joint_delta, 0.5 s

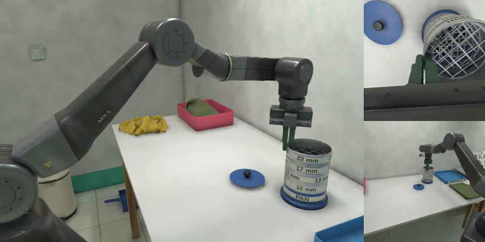R joints 21 64 34 0 82 -41, 705 -319 166, 0 0 -100, 33 -94 0, 3. Torso joints 475. Base. Camera -54 -565 520, 71 62 -33, 64 -76 -5

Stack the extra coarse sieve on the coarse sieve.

R499505498498498501527
